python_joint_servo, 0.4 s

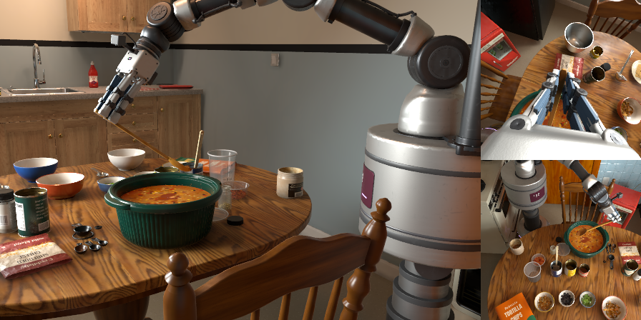R joints -1 57 53 36 48 113, 769 129 340, 40 45 -80, 75 -66 0, 15. Torso joints 152. Camera 292 1090 483, 16 -96 -24, -98 -17 2
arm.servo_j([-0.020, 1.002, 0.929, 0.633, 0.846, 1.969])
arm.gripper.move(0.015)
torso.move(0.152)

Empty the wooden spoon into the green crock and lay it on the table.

arm.servo_j([0.019, 0.919, 1.149, 1.081, 0.733, 1.547])
arm.gripper.move(0.000)
